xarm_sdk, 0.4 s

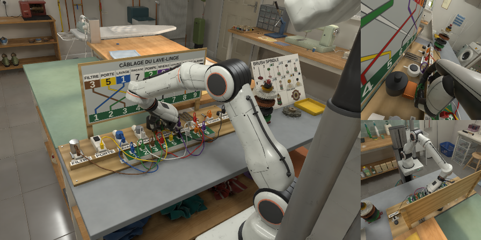R 706 -2 45, 23 -4 -97, -13 -99 1, 0, tips 24 52 155, 29 78 157, 9 64 88, -14 61 79, -31 60 72. Base. Camera -200 540 727, 70 -50 -51, -55 -83 6
arm.set_servo_cartesian([705.6, -1.6, 44.8, 179.6, -13.2, -7.3])
arm.set_gripper_position(0)
arm.move_thumb(23.5, 51.7, 154.5)
arm.move_index(28.8, 78.2, 157.3)
arm.move_middle(9.3, 64.4, 88.4)
arm.move_ring(-14.3, 61.5, 79.3)
arm.move_little(-31.2, 59.6, 71.9)
base.move(0.0, 0.0, 0.0)

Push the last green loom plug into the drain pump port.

arm.set_servo_cartesian([700.3, -1.5, 41.6, 179.6, -13.2, -6.8])
arm.set_gripper_position(3)
arm.move_thumb(25.4, 60.3, 150.8)
arm.move_index(28.3, 68.5, 152.3)
arm.move_middle(9.3, 64.4, 88.2)
arm.move_ring(-14.5, 61.6, 78.9)
arm.move_little(-30.5, 59.8, 72.2)
base.move(0.1, 0.0, 0.0)
